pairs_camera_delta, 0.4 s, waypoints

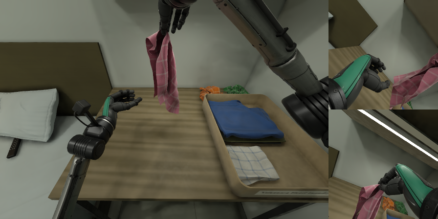R -1 -234 367, -16 28 95, 9 -95 30, 0, tips 15 39 125, 22 48 125, 6 48 126, -13 47 122, -27 49 110. L -109 -47 468, 76 -39 52, 64 50 -58, 35, tips 15 -22 124, 21 -72 125, 4 -72 125, -13 -73 122, -27 -74 109. Base. Head 0 32. Camera 1284, 0 -76 -65

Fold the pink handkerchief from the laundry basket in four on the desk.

R: position x=-5 y=-9 z=+5 rotation rx=+0.3 ry=+4.9 rz=+5.9 grip=+1 thumb thumb_x=+6 thumb_y=+40 thumb_z=-22 index index_x=-4 index_y=-22 index_z=-11 middle middle_x=-1 middle_y=-11 middle_z=-7 ring ring_x=+0 ring_y=+0 ring_z=+0 little little_x=+0 little_y=+0 little_z=+0 | L: position x=+20 y=-4 z=+1 rotation rx=+1.3 ry=-3.1 rz=-5.1 grip=-1 thumb thumb_x=+0 thumb_y=+0 thumb_z=+0 middle middle_x=+0 middle_y=+0 middle_z=+0 ring ring_x=+0 ring_y=+0 ring_z=+0 little little_x=+0 little_y=+0 little_z=+0 | base forward=+0 left=+0 turn_left=+0.0
